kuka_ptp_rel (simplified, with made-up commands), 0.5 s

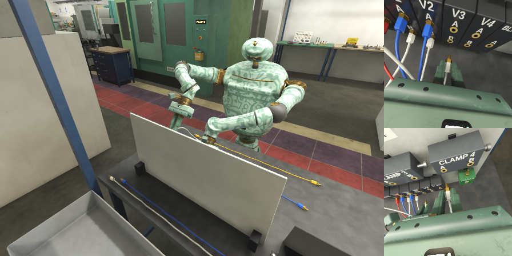R joints 119 25 -108 82 -126 73 -136, 682 -134 241, 64 0 -77, 0 -100 -1, 15. L joints 98 4 -108 67 -144 71 -120, 676 7 75, 64 1 -77, 1 -100 -1, 15. Torso joints 306. Base. Camera 1227 394 701, -68 -52 -52, -60 80 -1

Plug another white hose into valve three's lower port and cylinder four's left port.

R: PTP_REL {A1 -1.21, A2 -2.04, A3 0.38, A4 -5.13, A5 1.50, A6 -1.12, A7 -2.71}
R: GRIP(0.1)
L: PTP_REL {A1 -1.61, A2 -2.56, A3 0.89, A4 -7.93, A5 2.67, A6 -3.08, A7 -4.10}
L: GRIP(0.0)
